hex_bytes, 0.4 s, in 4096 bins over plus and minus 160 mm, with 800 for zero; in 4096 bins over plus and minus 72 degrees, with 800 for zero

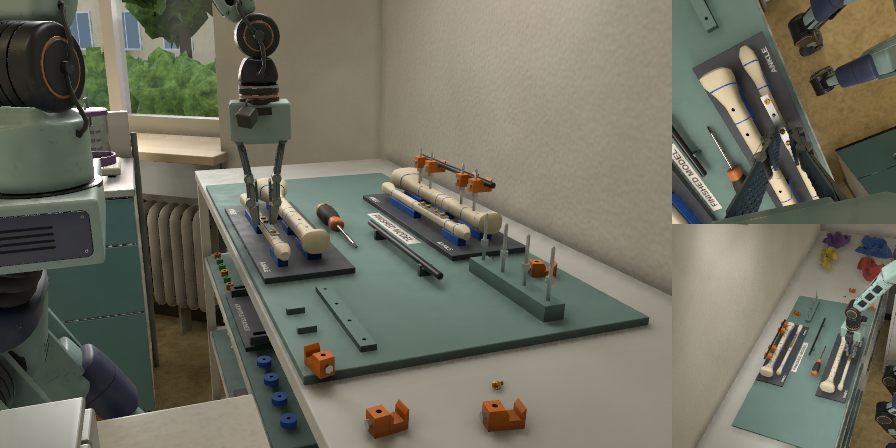R -121 278 980, 0 100 0, -99 0 -15, 15. Base. Camera 357, 0 29 96, 100 0 0

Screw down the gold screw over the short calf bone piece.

8147FF74F8028007AEE31800800800
